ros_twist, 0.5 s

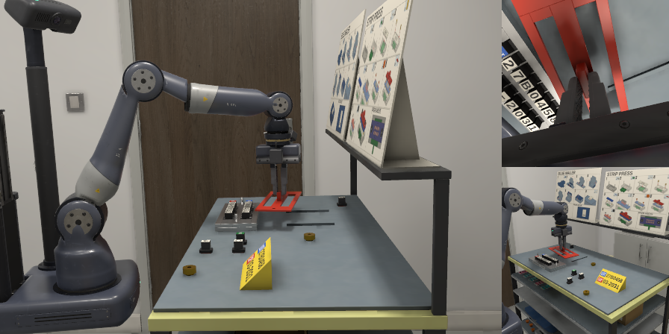R 562 37 88, 1 0 -100, 95 -32 1, 11. Base. Camera 351 -1225 342, 11 98 -15, 99 -11 -4

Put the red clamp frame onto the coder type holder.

twist: {linear: {x: -0.181, y: 0.043, z: 0.012}, angular: {x: 0.01, y: 0.00, z: 0.27}}
gripper: {position: 0.007}
cmd_vel: {linear: {x: 0.000, y: 0.000}, angular: {z: 0.000}}
